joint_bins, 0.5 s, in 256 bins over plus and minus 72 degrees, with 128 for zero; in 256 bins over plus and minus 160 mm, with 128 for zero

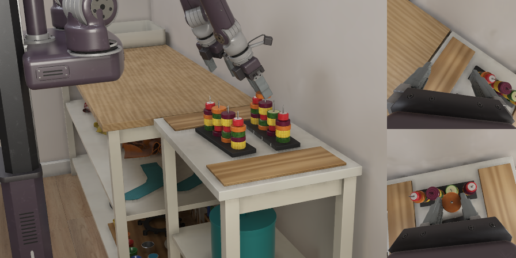R joints -21 42 42 67 -91 10 -72, 575 -33 159, 51 1 -86, 1 -100 0, 43. L joints -1 36 37 87 -120 14 -36, 546 228 175, 46 21 -87, 42 -91 0, 94. Torso joints 908. Base. Camera -131 -1592 638, 28 90 -33, 95 -31 -4

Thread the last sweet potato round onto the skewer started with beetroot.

130 149 96 136 143 127 111 110 128 128 128 128 128 128 128 255 128 128 128 128
